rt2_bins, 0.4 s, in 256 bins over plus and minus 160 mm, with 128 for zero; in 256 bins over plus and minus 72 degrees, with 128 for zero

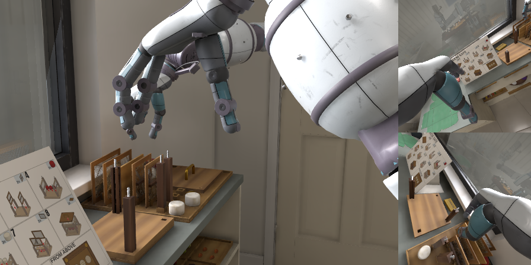R 781 -35 237, 4 2 -100, 78 63 4, 19, tips 22 31 153, 23 85 155, 9 54 92. L 459 546 410, 0 1 -100, -100 2 0, 119, tips 21 14 152, 30 -130 154, 6 -130 154. Base. Camera 230 1171 543, 30 -93 -23, -95 -31 0

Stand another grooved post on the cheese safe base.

0 101 89 114 128 129 80 215 128 128 128 128 128 128 128 128 128 128 128 128 128 128 128 0 128 128 128 128 128 128 128 128 128 128 128 128
